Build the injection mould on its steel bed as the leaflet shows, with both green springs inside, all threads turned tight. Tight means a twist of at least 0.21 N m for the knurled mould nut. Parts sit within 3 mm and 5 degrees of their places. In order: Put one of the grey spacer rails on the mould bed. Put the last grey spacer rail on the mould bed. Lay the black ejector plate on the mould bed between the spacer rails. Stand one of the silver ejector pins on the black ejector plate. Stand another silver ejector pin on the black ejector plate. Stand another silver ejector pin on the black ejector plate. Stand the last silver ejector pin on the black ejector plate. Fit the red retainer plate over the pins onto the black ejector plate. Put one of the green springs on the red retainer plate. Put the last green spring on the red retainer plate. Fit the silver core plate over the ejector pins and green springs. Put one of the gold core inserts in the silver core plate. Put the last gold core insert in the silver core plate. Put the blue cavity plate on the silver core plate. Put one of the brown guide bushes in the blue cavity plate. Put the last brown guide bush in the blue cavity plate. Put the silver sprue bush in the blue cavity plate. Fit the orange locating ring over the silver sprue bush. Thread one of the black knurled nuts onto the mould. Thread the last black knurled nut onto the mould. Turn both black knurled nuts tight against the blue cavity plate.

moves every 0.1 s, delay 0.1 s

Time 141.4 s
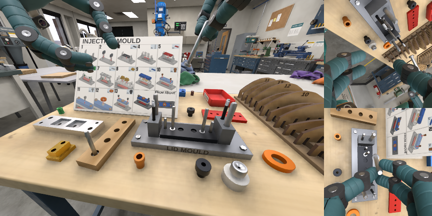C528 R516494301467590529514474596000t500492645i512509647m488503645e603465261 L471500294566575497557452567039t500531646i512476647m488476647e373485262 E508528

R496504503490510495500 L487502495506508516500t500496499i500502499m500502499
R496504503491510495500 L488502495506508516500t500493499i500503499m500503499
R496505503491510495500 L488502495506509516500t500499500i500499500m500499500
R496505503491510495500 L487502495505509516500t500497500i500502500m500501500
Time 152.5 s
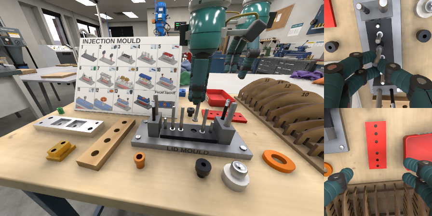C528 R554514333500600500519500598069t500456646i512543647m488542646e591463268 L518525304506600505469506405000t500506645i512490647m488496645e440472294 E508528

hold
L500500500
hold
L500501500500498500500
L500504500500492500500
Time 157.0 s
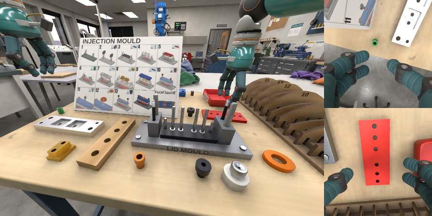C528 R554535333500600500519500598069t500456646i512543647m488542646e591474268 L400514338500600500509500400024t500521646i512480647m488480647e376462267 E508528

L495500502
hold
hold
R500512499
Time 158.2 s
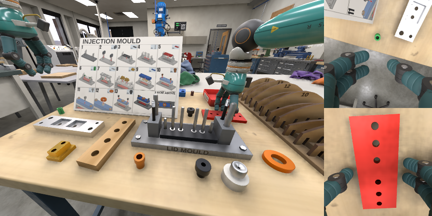C528 R554551332500600500519500598069t500456645i512543647m488542646e590482267 L399514339500600500510500400024t500521646i512480647m488480647e376462268 E508528

hold
Rt500504500i500496500m500496500
Rt500505500i500495500m500495500
hold
Rt500505500i500495500m500495500
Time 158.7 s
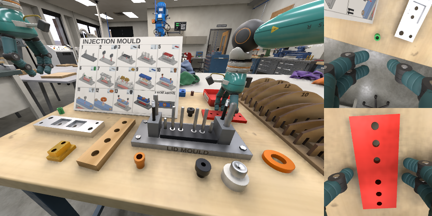C528 R554551332500600500519500598066t500457645i512541647m488540646e590482267 L399514339500600500510500400024t500521646i512480647m488480647e376463268 E508528

Rt500505500i500495500m500495500
Rt500505500i500495500m500495500
Rt500505500i500495500m500495500
Rt500505500i500495500m500495500
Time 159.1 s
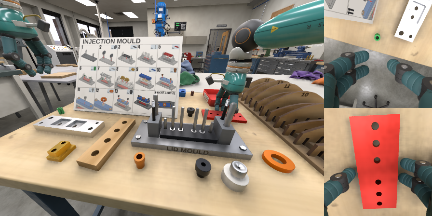C528 R554551332500600500519500598058t500461646i512537647m488535646e590482267 L399514339500600500510500400024t500521646i512480647m488480647e376463268 E508528

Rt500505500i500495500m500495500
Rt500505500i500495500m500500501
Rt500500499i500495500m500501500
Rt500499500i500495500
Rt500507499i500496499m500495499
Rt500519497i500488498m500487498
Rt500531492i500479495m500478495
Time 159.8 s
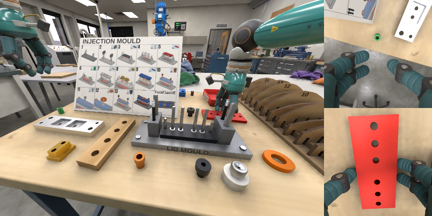C528 R554551332500600500519500598054t500462645i512533646m488533646e590482267 L399514339500600500510500400024t500521646i512480647m488480647e376462268 E508528

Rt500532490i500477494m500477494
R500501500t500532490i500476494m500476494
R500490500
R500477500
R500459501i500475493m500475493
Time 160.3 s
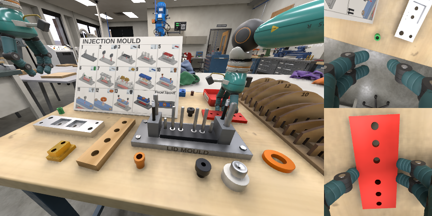C528 R554549332500600499519500598050t500466645i512532646m488532646e591480267 L399514339500600500510500400024t500521646i512480647m488480647e376462267 E508528

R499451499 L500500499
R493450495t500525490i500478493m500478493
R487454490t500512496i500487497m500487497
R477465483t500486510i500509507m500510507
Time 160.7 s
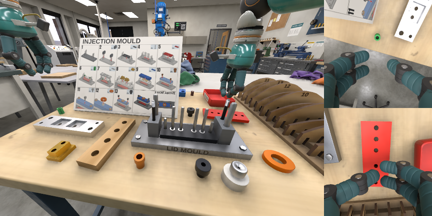C528 R552528331500600500519500598000t500497635i512507639m488507639e592469267 L399514338500600500510500400024t500521646i512480647m488480647e376462268 E508528

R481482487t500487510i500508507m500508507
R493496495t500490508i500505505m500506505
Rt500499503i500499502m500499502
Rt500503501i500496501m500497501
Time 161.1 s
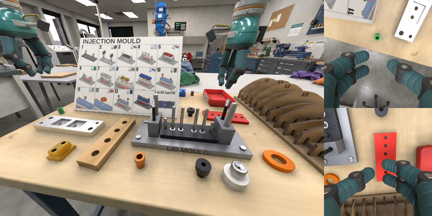C528 R546521326500600500519500598010t500486645i512513646m488514646e592467268 L399514338500600500510500400024t500521646i512480647m488480647e376462268 E508528

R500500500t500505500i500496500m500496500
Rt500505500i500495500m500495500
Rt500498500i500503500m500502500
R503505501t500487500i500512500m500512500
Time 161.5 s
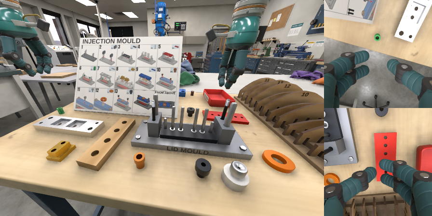C528 R546521326500600500519500598001t500491645i512509647m488509647e592467268 L399514338500600500510500400024t500521646i512480647m488480647e376462268 E508528

R506510503t500478500i500521500m500521500
R508513503501500500500t500474500i500526500m500526500
R507513503t500476500i500525500m500524500
R507513503501501500500
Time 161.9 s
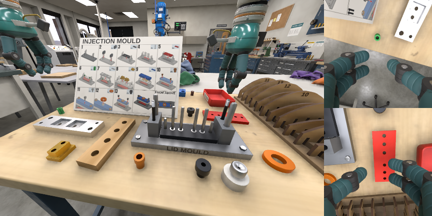C528 R549525327500600501519499598045t500468646i512530647m488531647e593469267 L399514338500600500510500400024t500521646i512480647m488480647e376462267 E508528

R507513503
R508513503
R508513503
R508513503
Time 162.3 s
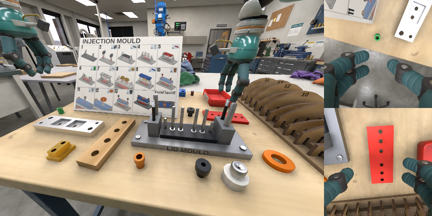C528 R552531329500600501520499598069t500456646i512543647m488542647e594472266 L399514338500600500510500400024t500521646i512480647m488480647e376462267 E508528

R507512503501500500500
R504508502
hold
hold
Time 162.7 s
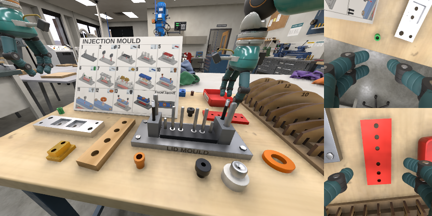C528 R554535330500600502520498598069t500456646i512543647m488542647e595474266 L399514338500600500510500400024t500521646i512480647m488480647e376462267 E508528

R500513501
R500526501
R500532501
R500530501
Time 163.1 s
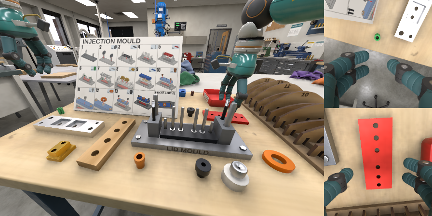C528 R554542330500600502520498598069t500456646i512543647m488542647e594478266 L399514338500600500510500400024t500521646i512480647m488480647e376462268 E508528

R500525500
R500519499
R500510500
hold
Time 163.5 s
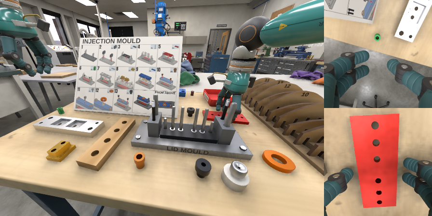C528 R554551330500600502520498598070t500456645i512543647m488542647e593482266 L399514338500600500510500400024t500521646i512480647m488480647e376462267 E508528

hold
hold
R499504499
R498504499
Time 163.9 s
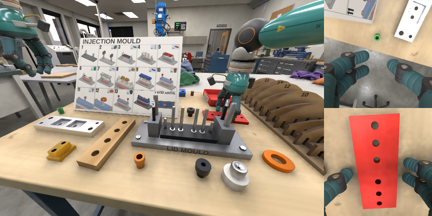C528 R554551330500600501520499598069t500456645i512543647m488542647e593482266 L399514338500600500510500400024t500521646i512480647m488480647e376463268 E508528

hold
hold
Rt500505500i500495500m500495500
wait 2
Rt500505501i500495500m500495500
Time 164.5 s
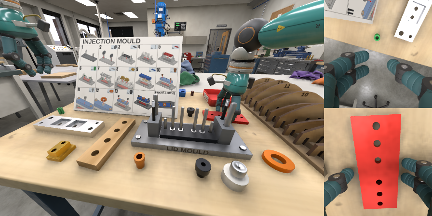C528 R554551330500600501520499598064t500458645i512539647m488539647e593482266 L399514338500600500510500400024t500521646i512480647m488480647e376463268 E508528

Ri500495500m500495500
Rt500505500i500495500m500495500
Rt500505500i500495500m500495500
Ri500495500m500495500
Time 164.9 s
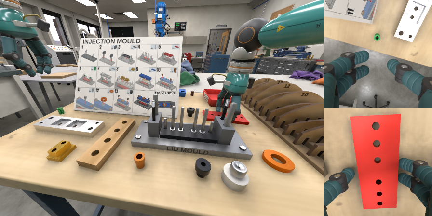C528 R554551330500600501520499598060t500458645i512535647m488535647e593482266 L399514338500600500510500400024t500521646i512480647m488480647e376463268 E508528

Rt500505500i500495500m500495500
Rt500501500i500494500m500495500
Ri500494500m500495500
Ri500494500m500495500
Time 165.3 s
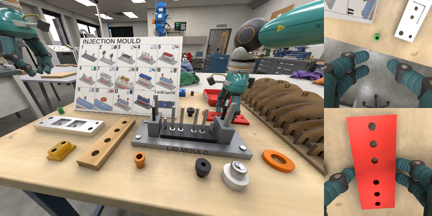C528 R554551330500600501520499598056t500458645i512531647m488531647e593482266 L399514338500600500510500400024t500521646i512480647m488480647e376462268 E508528

Ri500499500m500495500
Rt500501501m500494500
Rt500504500i500497499m500497499
Rt500510499i500492498m500493498
Rt500516498i500488497m500490497
Rt500517498i500488497m500489497
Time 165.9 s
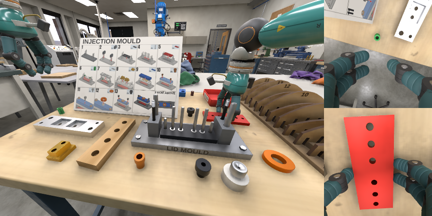C528 R554551330500600501520499598052t500458645i512528646m488528646e593482266 L399514338500600500510500400024t500521646i512480647m488480647e376462268 E508528

Rt500518497i500488497m500488497
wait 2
R499502501t500517498
R500499501
R500496501
R499493501
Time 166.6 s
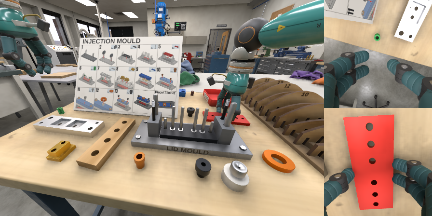C528 R554551330500600501520499598051t500459645i512527646m488527646e593482266 L399514338500600500510500400024t500521646i512480647m488480647e376462267 E508528

R499487500
R500484499
R500489499
R500497500
